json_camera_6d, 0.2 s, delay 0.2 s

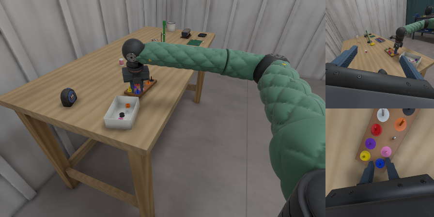R -121 -91 798, -6 60 80, 97 -14 18, 30. L -524 -187 473, 73 -36 58, 60 74 -30, 110. Camera 456, 0 -79 -62
{"right": {"position": [-0.121, -0.091, 0.798], "rotation": [-0.218, -0.785, 0.580, 0.974, -0.140, 0.177], "gripper": 0.030}, "left": {"position": [-0.524, -0.187, 0.473], "rotation": [0.321, -0.565, -0.760, 0.597, 0.744, -0.300], "gripper": 0.110}}

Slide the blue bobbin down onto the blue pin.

{"right": {"position": [-0.121, -0.098, 0.793], "rotation": [-0.217, -0.786, 0.579, 0.974, -0.139, 0.177], "gripper": 0.030}, "left": {"position": [-0.524, -0.188, 0.473], "rotation": [0.321, -0.564, -0.761, 0.597, 0.744, -0.299], "gripper": 0.110}}
